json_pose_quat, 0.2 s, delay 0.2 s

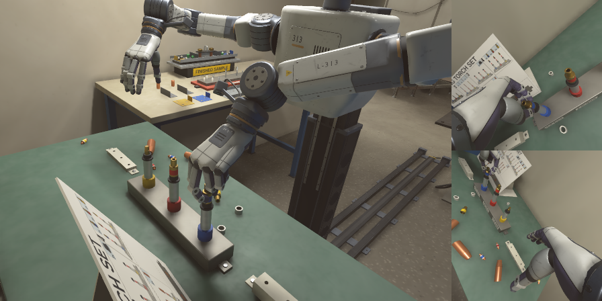R 465 -302 231, 0 0 -100, 86 50 0, 96, tips 15 -12 123, 21 106 124, 4 106 125, -13 107 122, -28 104 102. L 574 126 151, 0 1 -100, -100 3 0, 11, tips 15 -34 125, 24 -60 126, 6 -59 125, -10 -42 56, -22 -41 51. Base. Camera 879 488 502, -60 -64 -48, -75 66 7
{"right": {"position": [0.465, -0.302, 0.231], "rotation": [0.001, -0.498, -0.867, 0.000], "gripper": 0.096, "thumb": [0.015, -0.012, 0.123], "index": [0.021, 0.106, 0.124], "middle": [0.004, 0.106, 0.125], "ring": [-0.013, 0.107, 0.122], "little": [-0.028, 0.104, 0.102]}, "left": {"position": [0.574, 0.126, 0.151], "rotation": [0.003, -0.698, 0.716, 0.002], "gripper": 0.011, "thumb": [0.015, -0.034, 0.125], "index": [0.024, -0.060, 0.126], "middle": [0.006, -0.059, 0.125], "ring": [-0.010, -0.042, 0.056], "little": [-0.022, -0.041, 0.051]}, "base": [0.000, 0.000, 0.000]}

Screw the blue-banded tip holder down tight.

{"left": {"rotation": [-0.001, -0.486, 0.874, 0.001], "gripper": 0.000, "thumb": [0.016, -0.049, 0.121], "index": [0.022, -0.051, 0.122], "middle": [0.006, -0.053, 0.123], "ring": [-0.011, -0.043, 0.055], "little": [-0.021, -0.041, 0.051]}}
